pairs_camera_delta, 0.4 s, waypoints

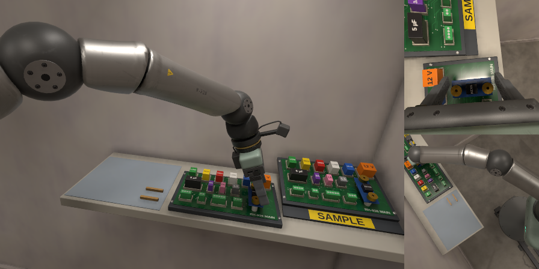R 154 138 595, 35 89 28, -18 36 -92, 84. Base. Camera 401, 6 -93 -37

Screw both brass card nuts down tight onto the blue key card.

position x=-5 y=-20 z=-16 rotation rx=+14.6 ry=+15.2 rz=+13.5 | base forward=+0 left=+0 turn_left=+0.0
